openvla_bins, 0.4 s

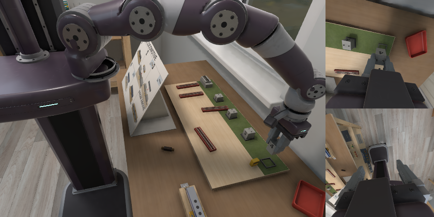R -370 52 235, -1 77 64, -97 14 -19, 94. L 358 113 607, 0 78 63, 26 61 -75, 27. Base. Camera 576, 1 -77 -64

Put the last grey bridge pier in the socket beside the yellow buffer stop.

128 128 128 128 128 128 255 128 143 134 128 129 130 46 128 128 128
